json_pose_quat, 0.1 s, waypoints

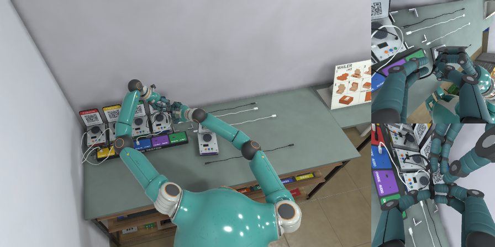R 594 331 243, 45 70 -55, 76 2 65, 5, tips 0 -13 130, 12 9 131, -12 9 130. L 592 362 277, 18 -58 -79, -5 -81 58, 17, tips 0 18 145, 12 -17 146, -12 -16 146. Base. Camera -308 91 1388, 58 11 -80, 17 -99 -1
{"right": {"position": [0.594, 0.331, 0.243], "rotation": [0.026, -0.518, -0.713, -0.472], "gripper": 0.005, "thumb": [0.000, -0.013, 0.130], "index": [0.012, 0.009, 0.131], "middle": [-0.012, 0.009, 0.130]}, "left": {"position": [0.592, 0.362, 0.277], "rotation": [0.307, 0.947, 0.006, 0.094], "gripper": 0.017, "thumb": [0.000, 0.018, 0.145], "index": [0.012, -0.017, 0.146], "middle": [-0.012, -0.016, 0.146]}, "base": [0.000, 0.000, 0.000]}

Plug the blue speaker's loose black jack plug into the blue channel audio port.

{"right": {"position": [0.593, 0.332, 0.243], "gripper": 0.000, "thumb": [0.000, -0.007, 0.126], "index": [0.012, 0.005, 0.129], "middle": [-0.012, 0.005, 0.128]}, "left": {"position": [0.574, 0.349, 0.265], "rotation": [0.271, 0.954, -0.046, 0.120], "gripper": 0.018, "thumb": [0.000, 0.018, 0.146], "middle": [-0.012, -0.017, 0.146]}, "base": [0.000, 0.000, -0.001]}
